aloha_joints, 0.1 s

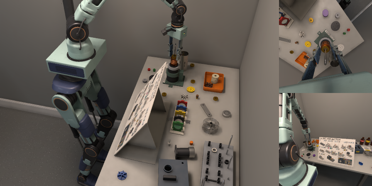R joints -28 34 0 100 0 46 144, 476 238 182, 0 0 -100, -90 44 0, 42. Torso joints 426. Base. Camera 697 -1123 1109, -22 71 -66, 95 30 0
[-0.492, 0.590, -0.004, 1.748, 0.004, 0.801, 2.512, 0.30, 0.426, 0.000, 0.000, 0.000]

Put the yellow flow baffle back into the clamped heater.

[-0.488, 0.575, 0.002, 1.746, 0.000, 0.818, 2.489, 0.30, 0.426, 0.000, 0.000, 0.000]
